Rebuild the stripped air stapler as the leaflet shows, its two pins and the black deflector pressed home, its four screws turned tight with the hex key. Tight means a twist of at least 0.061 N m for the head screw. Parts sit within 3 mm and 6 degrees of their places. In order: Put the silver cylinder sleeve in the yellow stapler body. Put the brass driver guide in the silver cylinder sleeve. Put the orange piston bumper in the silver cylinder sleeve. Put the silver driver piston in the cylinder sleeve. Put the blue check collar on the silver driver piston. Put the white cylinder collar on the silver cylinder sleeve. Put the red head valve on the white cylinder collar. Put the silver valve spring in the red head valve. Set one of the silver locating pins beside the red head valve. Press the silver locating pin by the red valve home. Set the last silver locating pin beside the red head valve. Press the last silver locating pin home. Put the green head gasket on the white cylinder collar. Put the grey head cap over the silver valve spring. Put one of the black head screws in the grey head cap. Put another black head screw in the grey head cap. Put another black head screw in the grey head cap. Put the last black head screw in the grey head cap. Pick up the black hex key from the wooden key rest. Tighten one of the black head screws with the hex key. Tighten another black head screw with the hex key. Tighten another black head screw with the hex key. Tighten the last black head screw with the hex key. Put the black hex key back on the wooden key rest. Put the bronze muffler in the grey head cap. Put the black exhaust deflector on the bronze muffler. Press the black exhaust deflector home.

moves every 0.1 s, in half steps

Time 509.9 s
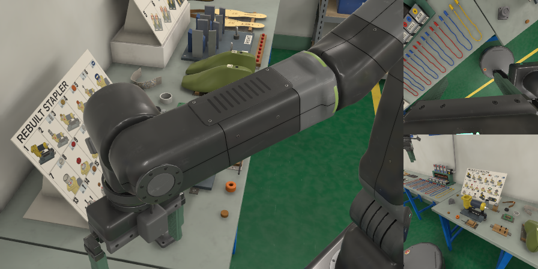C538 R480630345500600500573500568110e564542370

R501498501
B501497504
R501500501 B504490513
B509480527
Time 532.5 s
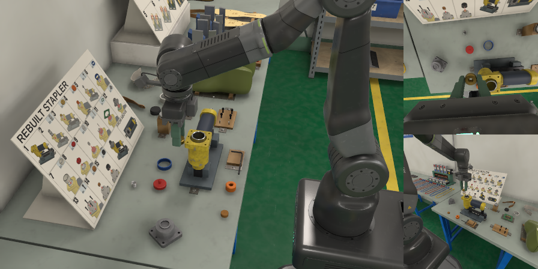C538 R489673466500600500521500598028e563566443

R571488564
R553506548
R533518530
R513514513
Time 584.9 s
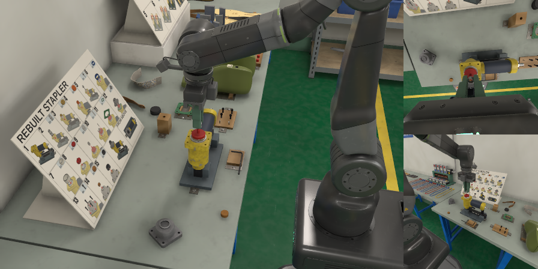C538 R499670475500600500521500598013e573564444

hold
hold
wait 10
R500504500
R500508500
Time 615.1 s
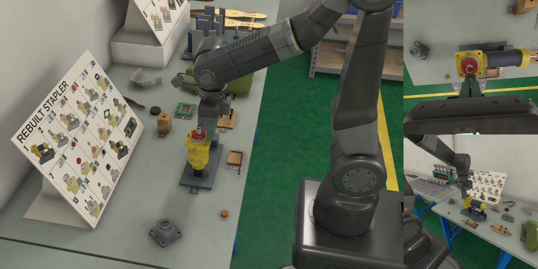C538 R507679473500600500521500598002e575564444

R500496500500500500509
hold
hold
hold
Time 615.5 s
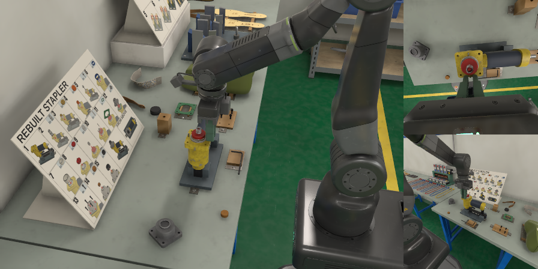C538 R507679473501600500521500598010e575564444

R502500498
hold
R502500500
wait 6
R500500502
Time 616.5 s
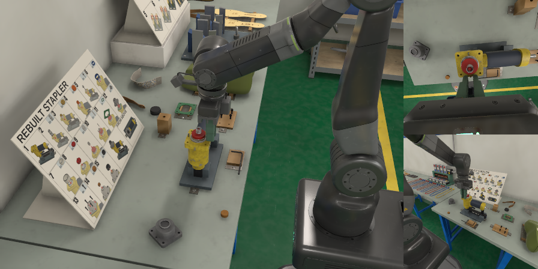C538 R507678473500600500521500598011e575564444

hold
hold
R502500500
R502498500
R504482499
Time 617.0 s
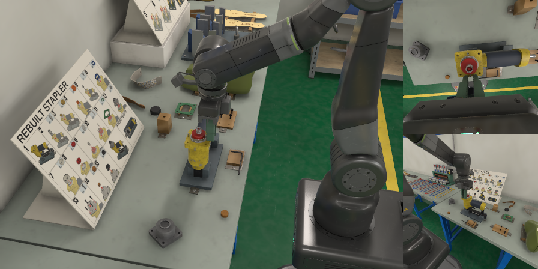C538 R508678473500600500521500598011e575564444

R508468500500502500500
R526464507500510500500
R544468521500516500540
R544476552500524500540
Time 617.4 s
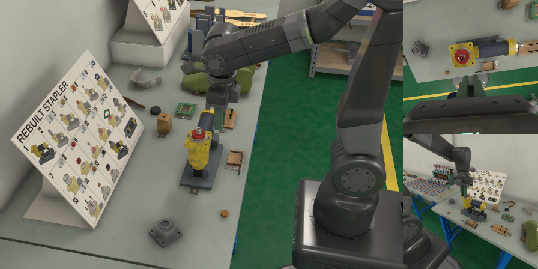C538 R514671477500600500530500596011e583563443

R532486583500532500540
R514498601500540500540
R499506607500546500540
R489514609500550500540
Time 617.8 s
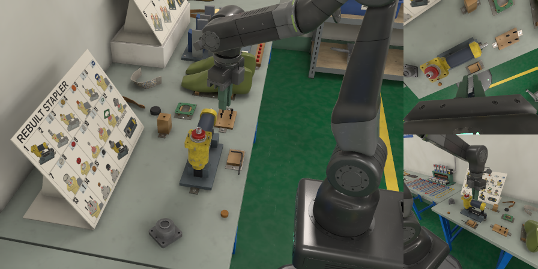C538 R516671499500600499558501581022e579563447

R483520608502552500540
R478526605502554500540
R473532602502556500529
R468536599502556500500
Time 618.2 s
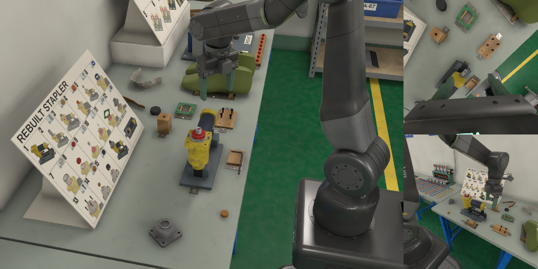C538 R511677522500600499586500551080e564568461

R464540596502554500500
R460546591500554500500
R459550585500552500500
R455556577502548500500
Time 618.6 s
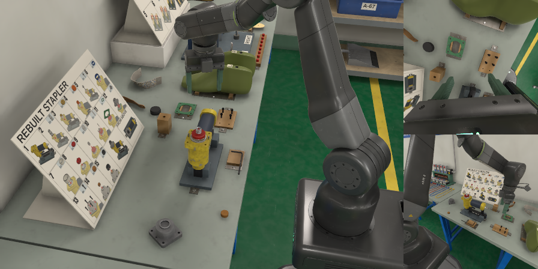C538 R502687542501600499599500512080e550577477

R452562570502546502500
R449570558502540502500
R448572544502534502500
R457560526502524502500
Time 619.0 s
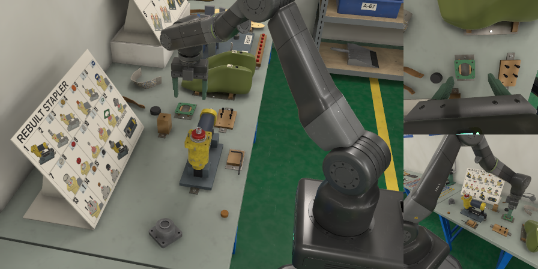C538 R491703554500600500599500483080e537591490

R470544511500514500500
R484522503500506500500
hold
hold
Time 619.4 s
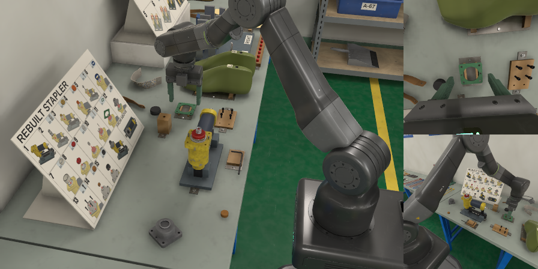C538 R488707555500600500598499479080e533596493

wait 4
R501496496
hold
hold
hold
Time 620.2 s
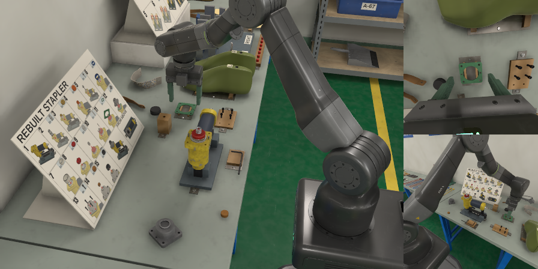C538 R488707555500600500598500479080e533596493

R504514499
R506530499
R503534497500502500500
R502526498
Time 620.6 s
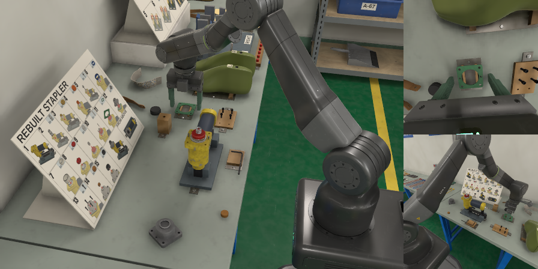C538 R489713555500600500598499478080e531598495

R502514498
hold
hold
R502498498500500502479
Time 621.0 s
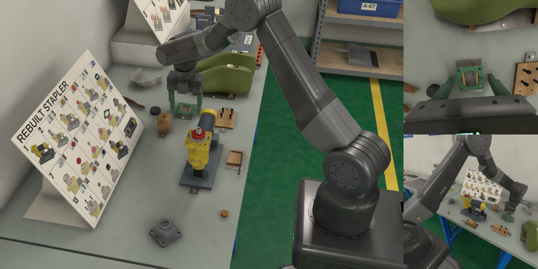C538 R489714555500600500598500478080e531599495

hold
hold
hold
hold
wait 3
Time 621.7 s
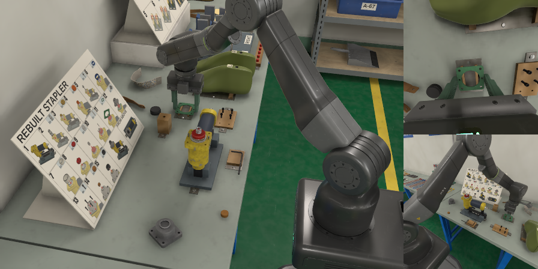C538 R489714555500600500598500478061e531599495

R502474498
R503448493
R504424479
R506414464
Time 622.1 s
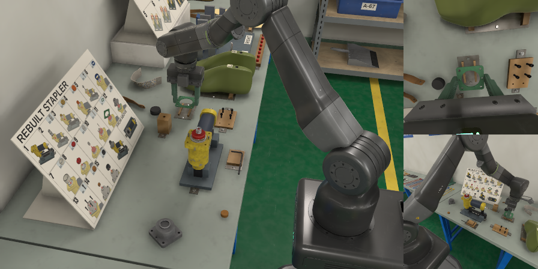C538 R489705553500600500598500478061e534593491

R509412447
R510420432
R510430422
R512438415
